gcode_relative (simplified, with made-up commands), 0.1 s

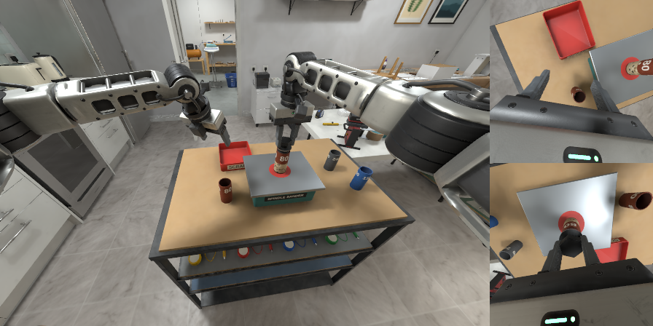R 583 -29 229, 0 0 -100, -38 92 0, 35. L 554 194 231, 43 -10 -90, -23 -97 0, 79. Base. Head 11 40. Camera 124 16 513, 75 14 -64, 18 -98 0

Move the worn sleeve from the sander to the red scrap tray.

T1 G91 G1 X0.0 Y0.0 Z10.5 A0.0 B0.0 C0.0 S33.0
